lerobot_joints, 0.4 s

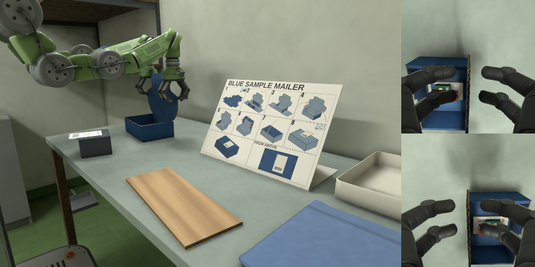R joints -7 24 58 31 60 -148 -108, 615 -128 966, 0 0 -100, -100 8 0, 29, tips 19 -23 131, 18 23 131, -18 23 131, -18 -23 131. L joints -5 30 61 15 130 135 -50, 638 153 966, 0 0 -100, 100 -7 0, 30, tips 18 23 131, 18 -23 131, -18 -23 130, -18 22 130. Torso joints 688. Base. Camera 10 -1119 1141, 58 77 -27, 80 -60 -2
{"right_j1.pos": -7.5, "right_j2.pos": 24.1, "right_j3.pos": 57.9, "right_j4.pos": 31.2, "right_j5.pos": 60.2, "right_j6.pos": -148.2, "right_j7.pos": -107.8, "right_grip.pos": 23, "right_thumb_x.pos": 18.7, "right_thumb_y.pos": -22.9, "right_thumb_z.pos": 130.8, "right_index_x.pos": 18.4, "right_index_y.pos": 22.6, "right_index_z.pos": 130.7, "right_middle_x.pos": -18.4, "right_middle_y.pos": 23.0, "right_middle_z.pos": 130.7, "right_ring_x.pos": -18.4, "right_ring_y.pos": -23.0, "right_ring_z.pos": 130.8, "left_j1.pos": -4.6, "left_j2.pos": 30.5, "left_j3.pos": 60.7, "left_j4.pos": 15.1, "left_j5.pos": 129.7, "left_j6.pos": 134.8, "left_j7.pos": -49.9, "left_grip.pos": 24, "left_thumb_x.pos": 18.4, "left_thumb_y.pos": 23.1, "left_thumb_z.pos": 130.7, "left_index_x.pos": 18.4, "left_index_y.pos": -22.7, "left_index_z.pos": 130.5, "left_middle_x.pos": -18.4, "left_middle_y.pos": -22.6, "left_middle_z.pos": 130.3, "left_ring_x.pos": -18.4, "left_ring_y.pos": 22.5, "left_ring_z.pos": 130.3, "t1.pos": 687.8, "forward.pos": 0.0, "left.pos": 0.0, "turn_left.pos": 0.0}

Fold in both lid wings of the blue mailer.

{"right_j1.pos": -7.4, "right_j2.pos": 24.0, "right_j3.pos": 57.9, "right_j4.pos": 31.4, "right_j5.pos": 60.2, "right_j6.pos": -148.1, "right_j7.pos": -107.8, "right_grip.pos": 15, "right_thumb_x.pos": 18.7, "right_thumb_y.pos": -17.9, "right_thumb_z.pos": 130.8, "right_index_x.pos": 18.4, "right_index_y.pos": 17.6, "right_index_z.pos": 130.7, "right_middle_x.pos": -18.4, "right_middle_y.pos": 18.0, "right_middle_z.pos": 130.7, "right_ring_x.pos": -18.4, "right_ring_y.pos": -18.0, "right_ring_z.pos": 130.8, "left_j1.pos": -4.6, "left_j2.pos": 30.4, "left_j3.pos": 60.9, "left_j4.pos": 15.2, "left_j5.pos": 129.7, "left_j6.pos": 134.9, "left_j7.pos": -49.9, "left_grip.pos": 15, "left_thumb_x.pos": 18.4, "left_thumb_y.pos": 17.1, "left_thumb_z.pos": 130.7, "left_index_x.pos": 18.4, "left_index_y.pos": -17.7, "left_index_z.pos": 130.5, "left_middle_x.pos": -18.4, "left_middle_y.pos": -17.7, "left_middle_z.pos": 130.3, "left_ring_x.pos": -18.4, "left_ring_y.pos": 17.5, "left_ring_z.pos": 130.3, "t1.pos": 687.9, "forward.pos": -0.1, "left.pos": -0.2, "turn_left.pos": 0.0}
